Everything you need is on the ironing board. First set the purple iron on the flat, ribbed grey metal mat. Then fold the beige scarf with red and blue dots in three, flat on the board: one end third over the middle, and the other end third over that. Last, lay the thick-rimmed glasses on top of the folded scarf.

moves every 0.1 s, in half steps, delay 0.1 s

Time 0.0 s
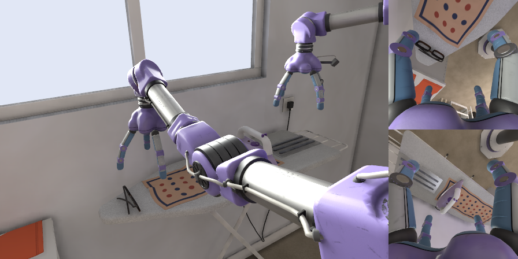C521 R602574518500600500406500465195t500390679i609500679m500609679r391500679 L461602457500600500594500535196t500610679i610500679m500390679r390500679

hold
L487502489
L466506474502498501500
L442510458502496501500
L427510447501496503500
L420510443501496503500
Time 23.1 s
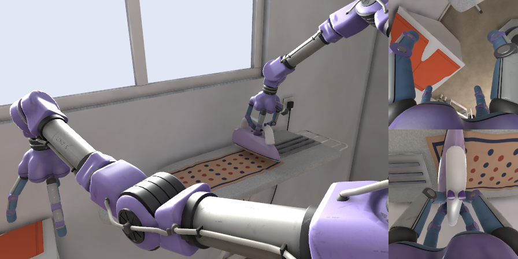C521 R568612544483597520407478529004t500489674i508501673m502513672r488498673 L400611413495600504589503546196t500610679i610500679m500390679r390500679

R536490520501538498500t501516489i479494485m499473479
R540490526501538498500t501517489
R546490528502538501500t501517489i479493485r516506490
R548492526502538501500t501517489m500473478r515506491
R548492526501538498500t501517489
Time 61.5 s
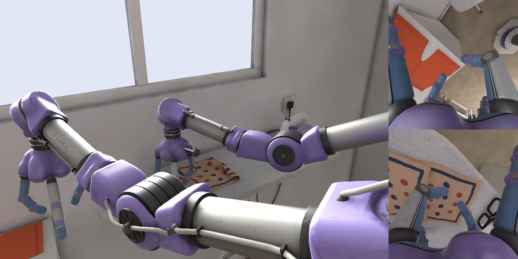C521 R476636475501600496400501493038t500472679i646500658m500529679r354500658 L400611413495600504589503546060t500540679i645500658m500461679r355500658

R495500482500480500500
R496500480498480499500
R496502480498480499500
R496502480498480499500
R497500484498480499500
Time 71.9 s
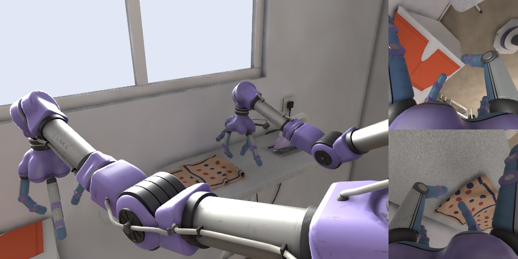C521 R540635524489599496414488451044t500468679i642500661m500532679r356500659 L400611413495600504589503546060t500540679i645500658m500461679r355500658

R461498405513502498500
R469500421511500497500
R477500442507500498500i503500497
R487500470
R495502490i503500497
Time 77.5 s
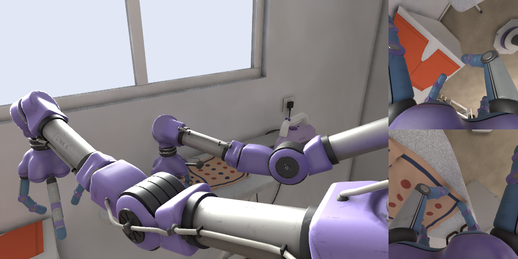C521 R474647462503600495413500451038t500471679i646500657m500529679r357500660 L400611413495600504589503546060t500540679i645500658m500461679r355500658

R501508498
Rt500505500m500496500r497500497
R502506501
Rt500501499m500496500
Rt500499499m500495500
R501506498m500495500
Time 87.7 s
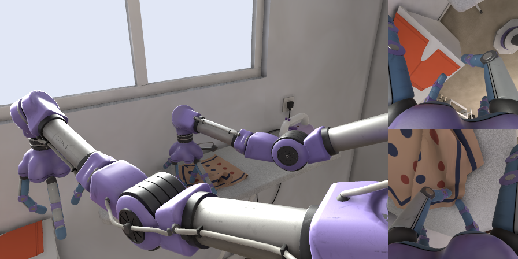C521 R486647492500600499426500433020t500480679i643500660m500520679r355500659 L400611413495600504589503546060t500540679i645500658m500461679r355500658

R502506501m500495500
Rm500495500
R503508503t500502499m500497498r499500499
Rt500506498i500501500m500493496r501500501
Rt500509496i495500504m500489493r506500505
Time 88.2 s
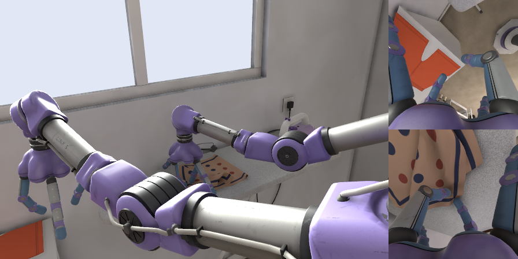C521 R486647491500600499426499433016t500478678i643500660m500514679r356500659 L400611413495600504589503546060t500540679i645500658m500461679r355500658

Rt500507497i492500507m500491495r509500507
Ri491500507r509500507
R500500500i493500505m500498499r508500506
Rt500501500r508500505
Ri496500503r508500505
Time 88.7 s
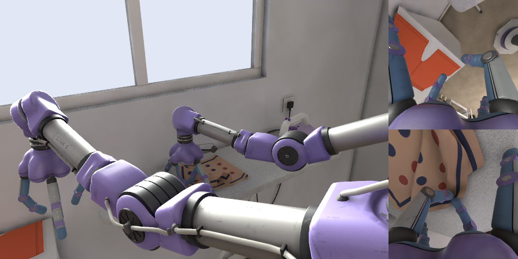C521 R486648492500600499426499433000t500485675i633500668m500505673r365500667 L400611413495600504589503546060t500540679i645500658m500461679r355500658

R503480505500498500500i496500503r507500505
R508450513500494500500m500498499r508500505
R516426528502488501500t500502499i499500501r506500503
R526418544502478501500r500500499
R534424557502470501500r500500499
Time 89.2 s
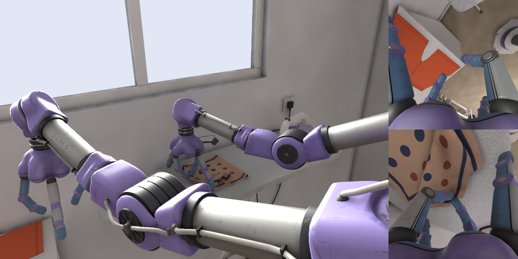C521 R488639495500600500429500430000t500485676i628500672m500505673r377500675 L400611413495600504589503546060t500540679i645500658m500461679r355500658

R540436565502466501500r503500501
R542454571504464501500r506500503
R544466573504464501500r507500503
R544480573504464501500
R544490573504464501500
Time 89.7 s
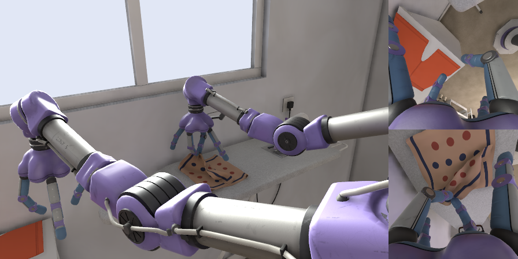C521 R498623512499600502454501411000t500486675i627500672m500505674r381500676 L400611413495600505589503546060t500540679i645500658m500461679r355500658

R544506573505462504500
R544520573505462504500
R541540568504466501500
R537558560504470501500
R529568545503476503500
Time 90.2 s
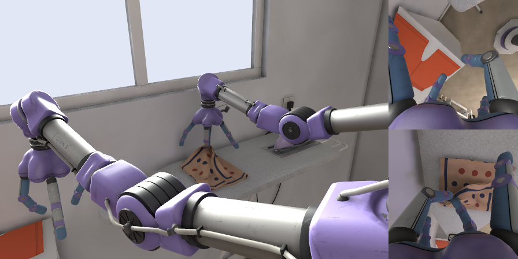C521 R510626531496600504487504401000t500486675i627500672m500505674r384500677 L400611413495600505589503546060t500540679i645500658m500461679r355500658

R520566530503484503500
R508546515t500497501i504500497m500503501r497500499
R503522505t500482503i505500496m500522505r486500493
Rt500473503i513500491m500538505r477500487
R500502500t500470502i514500490m500541504
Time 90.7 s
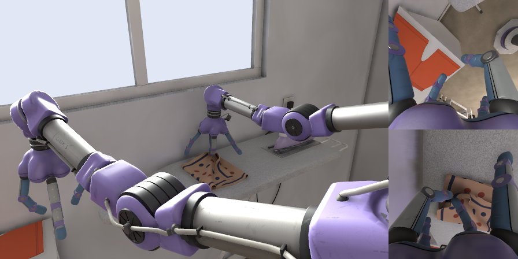C521 R514639539494600505499505400019t500476677i627500672m500514676r377500674 L400611413495600504589503546060t500540679i645500658m500461679r355500658

Rt500477501i512500491m500532502r484500489
Rt500486500i505500496r490500491
Ri507500494
Ri507500494r495500496
Rr497500497
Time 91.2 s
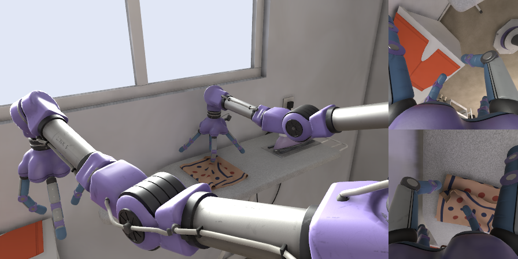C521 R514639539494600505499505400085t500448679i640500663m500552679r359500662 L400611413495600504589503546060t500540679i645500658m500461679r355500658

Rr497500497
Rr495500496
Rr497500497
Rr497500497 L508504513502500501500
Rr495500496 L522510535505500504500
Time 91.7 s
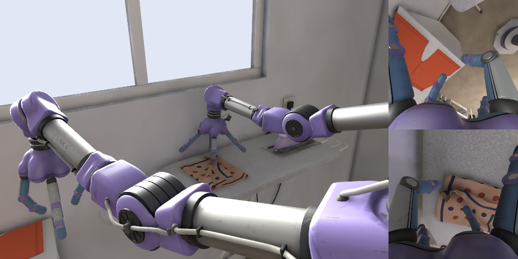C521 R514639539494600505499505400086t500447679i646500658m500553679r358500661 L400611413495600504589503546060t500540679i645500658m500461679r355500658

Rr495500496 L538518557507500504500
R500500500r495500496 L548524572506500506500
R501484490499498497500r496500497 L551526577508500507500
R506462475496494492500 L554530581510500508500
R506458462494488492500 L552532578510500508500
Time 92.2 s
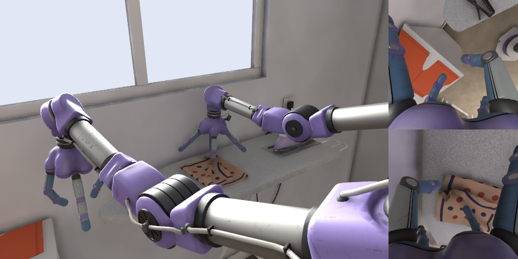C521 R515638538494600505500505400086t500447679i646500658m500553679r355500659 L410616428490599510589504546060t500540679i645500658m500460679r355500658

R505474453494480494500 L552534578508500507500
R505492441494472494500 L550536577510500508500
R503502425497466497500 L549538577510500508500
R501508418497466497500 L549540575510500508500
R500510416497466497500 L548540572510500508500
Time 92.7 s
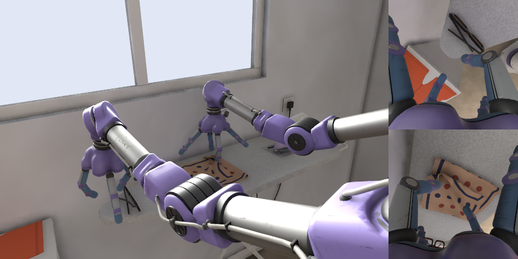C521 R516632524499600501520502402086t500447679i646500658m500553679r354500657 L423625449484597518588506547060t500540679i645500658m500460679r355500658

R498508428497470497500 L541536562508500507500
R501506446496478499500 L528526545507500504500
R502504469496488499500 L515514526
R500504487 L506506508
hold
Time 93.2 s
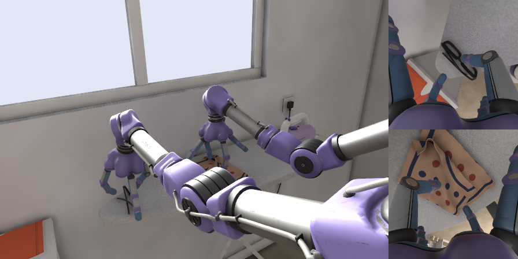C521 R517634508500600500541500409086t500447679i646500658m500553679r354500657 L432633463480595524588507547060t500540679i645500658m500460679r355500658

R498500499 L500500500
R498500499500500500500
R492508504
R483522513
R482534515
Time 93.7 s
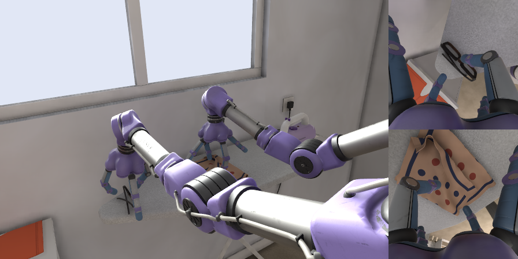C521 R516635508500600500542500409086t500447679i646500658m500553679r354500657 L432633464480595524588507547060t500540679i645500658m500460679r355500658

R494544511
R508542507
R516538507
R522524511
R529512516
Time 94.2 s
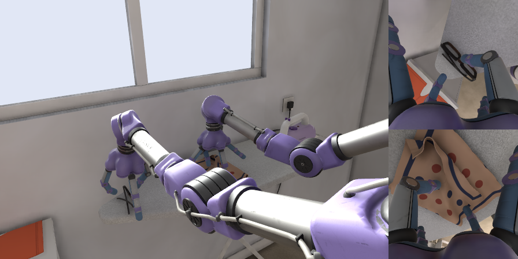C521 R515645511500600500542499409086t500447679i646500658m500553679r354500657 L432633464480595524588507547060t500540679i645500658m500460679r355500658

R534502519
R534500519
R534500519
R534500519
R532498519
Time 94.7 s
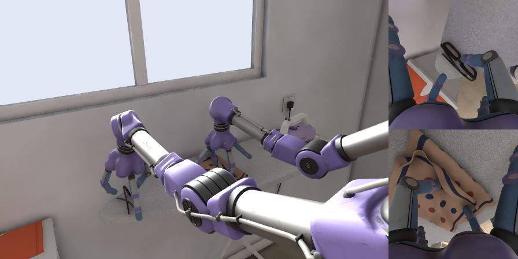C521 R525646516500600500542500409086t500447679i646500658m500553679r354500657 L432633464480595524588507547060t500540679i645500658m500460679r355500658

R532500519
R534498519
R537496521
R536492520
R536492520
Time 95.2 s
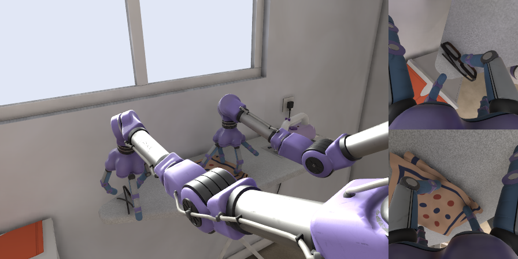C521 R533646520500600500542500409086t500447679i646500658m500553679r354500657 L432633464480595524588507547060t500540679i645500658m500460679r355500658

R534480519500506500500
R533464521500514500500
R530454518500518500500
R527456515500520500500t500501500m500498500
R516464509500520500500t500511500m500487500
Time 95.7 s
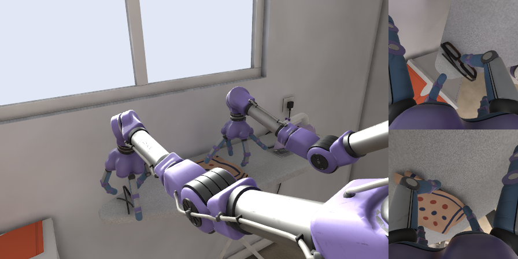C521 R542639526500600500534500406086t500447679i646500658m500553679r354500657 L432633464480595524588507547060t500540679i645500658m500460679r355500658

R504474506499520502500
R494476500498524506500t500511500m500493500
R492474498500530506500t500503499i499500501m500494498r501500501
R490470497501534509500t500503500i500499500m500498499r500501500
R490470497501534509500t500502499i499500501m500494498r501500501
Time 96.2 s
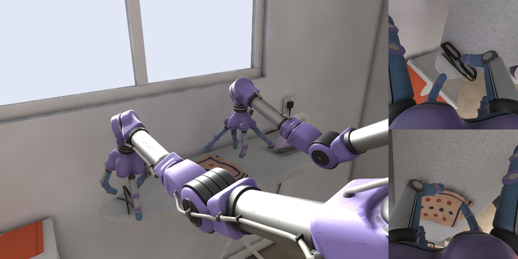C521 R543630527496600500512501401063t500459678i646500658m500542679r354500657 L432633464480595524588507547060t500540679i645500658m500460679r355500658

R492470498499534508500t500505499i497500503m500491498r506500505
R490470497499534508500t500499501i500500499m500501501r500499500
R490470497499534508500t500502500i499500500m500499500r501500501
R490470497499532508500t500498501i502500498m500505502r497500497
R492476499500526506500
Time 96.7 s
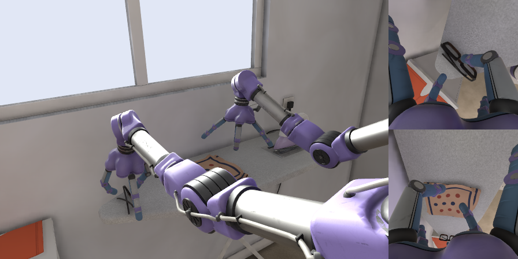C521 R540622526489599503480501402057t500461678i644500659m500537678r356500659 L432633464480595524588507547060t500540679i645500658m500460679r355500658

R494484498499518504500
R496492499499510502500
hold
hold
R500500500 L500504500
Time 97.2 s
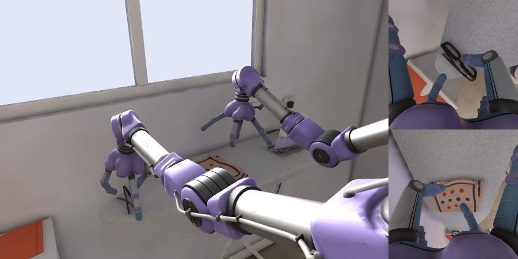C521 R539618526486599505465500406060t500460679i646500658m500540679r354500657 L432633464480595524588507547060t500540679i645500658m500460679r355500658

L500524500
L501546498
L501554498499498502500
L503548499
L502528501
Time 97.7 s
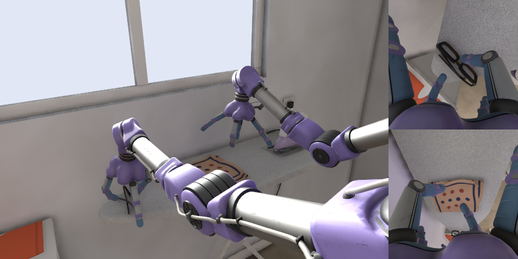C521 R539618526486599505465500406060t500460679i646500658m500540679r354500657 L432641463480595524588507548060t500540679i645500658m500460679r355500658

L500510500
hold
L500500500t500493500m500506500
Lt500487500m500512500
Lt500487500m500512500
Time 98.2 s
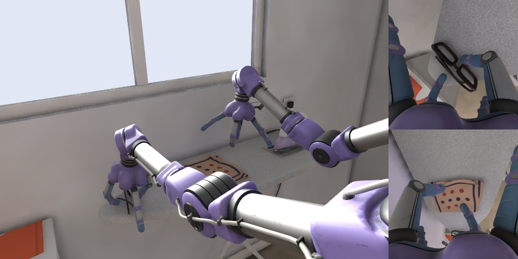C521 R539618526486599505466500406060t500460679i646500658m500540679r354500657 L433645463479595524588507548050t500534679i645500658m500465679r355500658

Lt500487500m500512500
Lt500494500
Lt500494500m500506500
Lt500497498m500504498
Lt500495497i497500502m500507496r503500503
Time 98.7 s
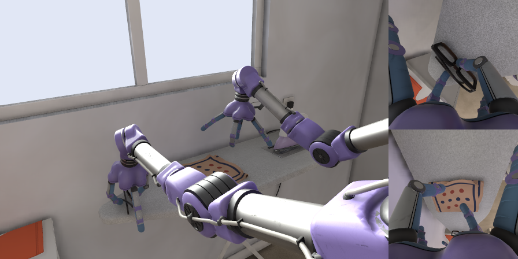C521 R539618526486599505465500406060t500460679i646500658m500540679r354500657 L433644463479595524588507548030t500524680i645500658m500474680r355500658

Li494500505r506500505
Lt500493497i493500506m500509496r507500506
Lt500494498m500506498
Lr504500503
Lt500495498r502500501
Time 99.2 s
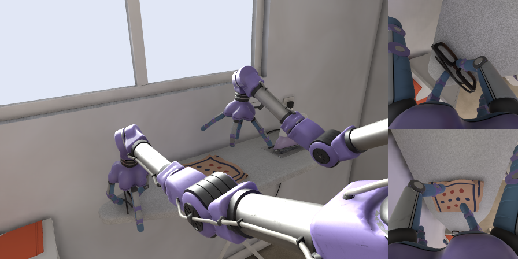C521 R539618526486599505465500406060t500460679i646500658m500540679r354500657 L433645463479595524588507548029t500523679i637500665m500474679r361500664

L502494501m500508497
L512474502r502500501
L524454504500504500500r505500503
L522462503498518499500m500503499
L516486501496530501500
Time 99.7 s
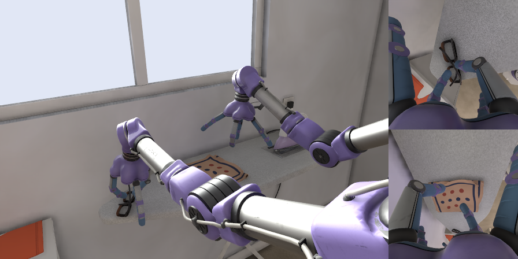C521 R539618526486599505466500406060t500460679i646500658m500540679r354500657 L436638464479595525589507545018t500518677i637500665m500481677r366500667

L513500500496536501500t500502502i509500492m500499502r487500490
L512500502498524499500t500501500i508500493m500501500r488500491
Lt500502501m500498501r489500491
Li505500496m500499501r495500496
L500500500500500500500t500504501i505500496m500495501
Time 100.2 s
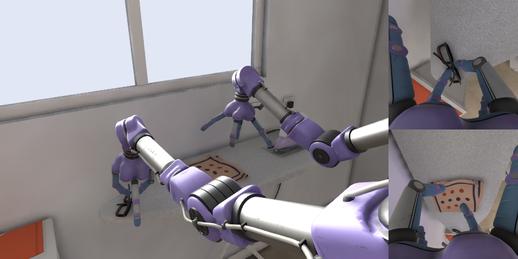C521 R539618526486599505466500406060t500460679i646500658m500540679r354500657 L438637464484595526596509527020t500520678i642500661m500481678r356500659

L498492499497506501500t500515501m500485501
L495484496496514505500
L491482495494522506500
L489492494489528509500
L487496494488532511500
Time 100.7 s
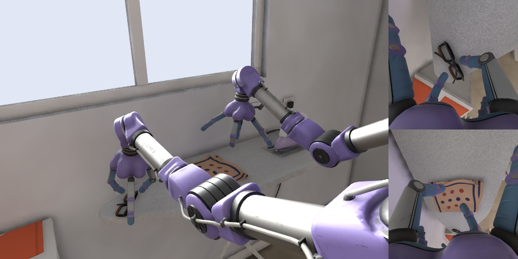C521 R539618526486599505466500406060t500460679i646500658m500540679r354500657 L437635463484596524598513514049t500534679i645500659m500466679r354500657

L490498492489534509500
L490498492491528508500
L491500495494520506500
L497500497494512504500
hold
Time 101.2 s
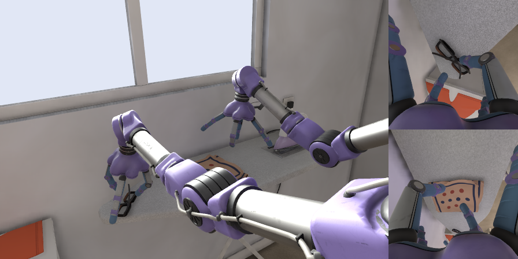C521 R539618526486599505465500406060t500460679i646500658m500540679r354500657 L435634462482596520597520488050t500535679i645500659m500465679r354500657

L499498502500500500500
L500500500
L500514500
L500534500
L500544500
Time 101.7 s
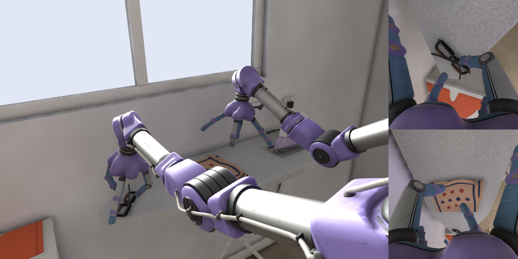C521 R539618526486599505466500406060t500460679i646500658m500540679r354500657 L435636462482596520597521487050t500535679i645500659m500465679r354500657

L500544500
L500530500
hold
hold
Lt500497500m500503500
Lt500494500m500506500
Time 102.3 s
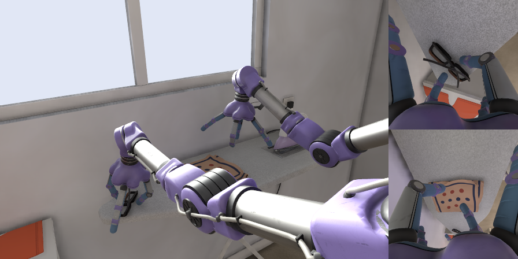C521 R539618526486599505466500406060t500460679i646500658m500540679r354500657 L435644462482596520597521488050t500535679i645500659m500465679r354500657

hold
Lt500494500m500506500
Lt500494500m500506500
Lt500494500m500506500
Lt500494500m500506500
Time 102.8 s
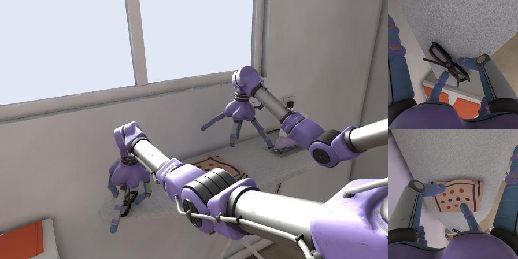C521 R539618526486599505466500406060t500460679i646500658m500540679r354500657 L435644462482596520597521488035t500527679i645500659m500472679r354500657

Lt500494499m500506499
Lt500494499m500506499
Lt500494500m500506500
Lm500505500
Lt500496500m500505500
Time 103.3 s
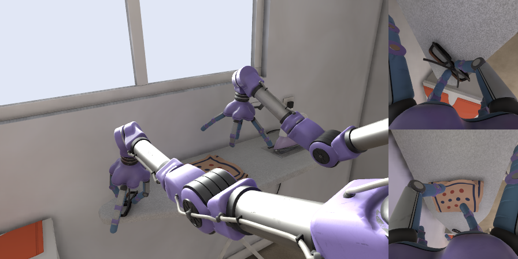C521 R539618526486599505465500406060t500460679i646500658m500540679r354500657 L435644462482596520597521488017t500517679i645500659m500481679r354500657

Lt500495500m500506500
Lt500495500m500506500
Lt500495500m500506500
Lt500494499m500506499
Lt500497498i501500499m500506497r501500501
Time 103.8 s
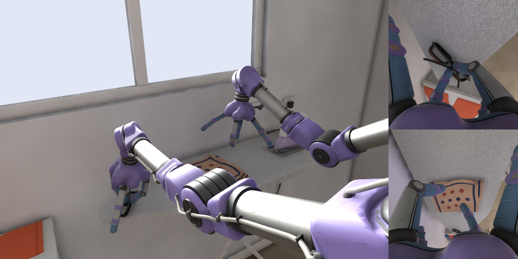C521 R539618526486599505465500406060t500460679i646500658m500540679r354500657 L435644462482596520597521488004t500511680i645500659m500487680r354500657

Lt500494495i498500502m500511492r504500504
Lt500490493i494500505m500517489r507500506
Li491500507m500515490r509500507
Lt500492496i490500508m500511494r510500508
Lt500495498i493500505m500506497r507500505
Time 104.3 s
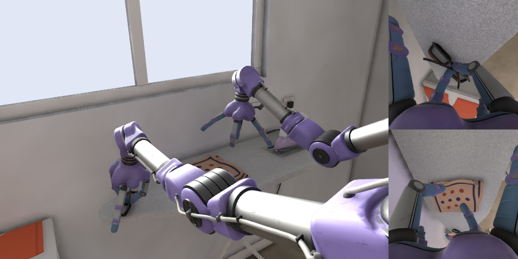C521 R539618526486599505465500406060t500460679i646500658m500540679r354500657 L435644462482596520597521488001t500510678i638500665m500490678r362500664

Lt500496498i499500501r502500501
Li501500499r500500499
L500490500i501500499r501500500
L504476501t500495497r504500502
L509474505500504500500i498500501r506500504
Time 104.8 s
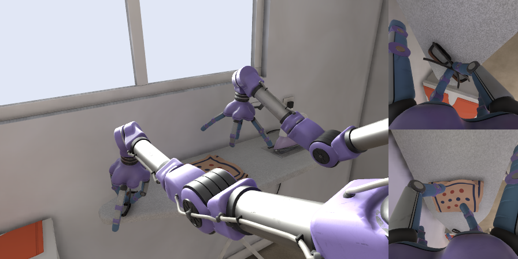C521 R539618526486599505466500406060t500460679i646500658m500540679r354500657 L434643462482596520597521488002t500511679i632500669m500489679r369500669

L515482507500508500500
L520490509500518500500i497500502r505500502
L524496510497530501500i497500502r502500501
L529500514497536501500t500494497i496500502m500507496r502500501
L535500516497538501500t500493496i496500502m500509495r503500502
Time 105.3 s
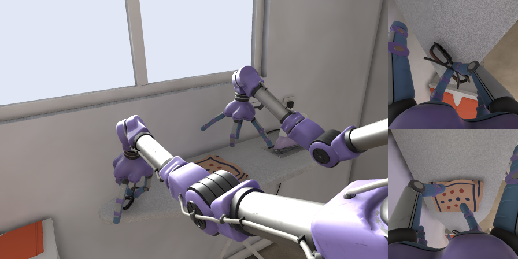C521 R539618526486599505466500406060t500460679i646500658m500540679r354500657 L439639464484596522594521475002t500510679i629500671m500489679r376500673

L537500516498538499500t500492496i496500502m500511494r506500503
L539500517500538500500t500492495i494500503m500512493
L537500516500538500500t500491495i494500503m500514492r504500502
L539500517498538499500t500490494i494500503m500515491r503500501
L532498517497536501500i495500502r503500501
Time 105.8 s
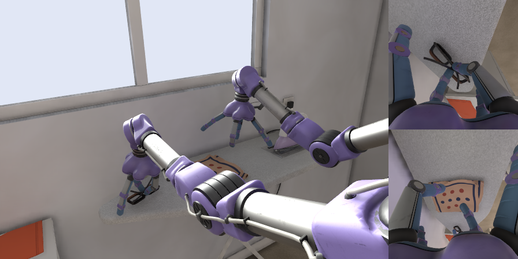C521 R539618526486599505466500406060t500460679i646500658m500540679r354500657 L449639468492597525579521443001t500510678i621500674m500489679r381500676

L529500514497536501500i496500502
L524502510500528500500i497500501
L518508508501518498500
L515520507t500491495m500513492
L509528505500502500500t500494497m500509495
